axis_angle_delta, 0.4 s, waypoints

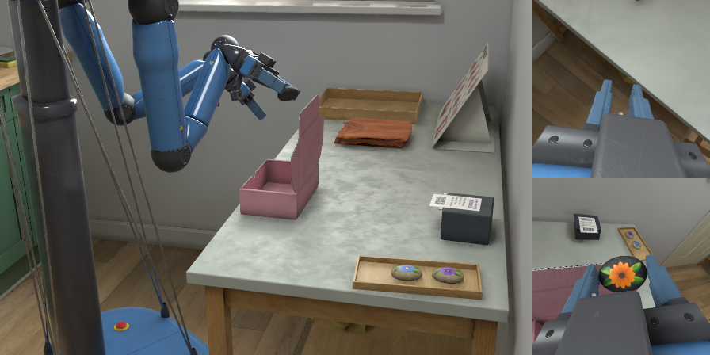R 359 -352 1077, 14 -93 -35, -85 -29 43, 65. L 593 47 885, 54 -26 -80, -43 -90 0, 26. Base. Camera -790 -1663 1530, 59 72 -37, 77 -64 -3

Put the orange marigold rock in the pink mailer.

right position: 4.4 4.6 -11.2; rotation: 0.75 -0.04 0.66 26.0; gripper: 5.5
left position: 0.0 0.0 0.0; gripper: 2.6
base: 0.0 0.0 0.0
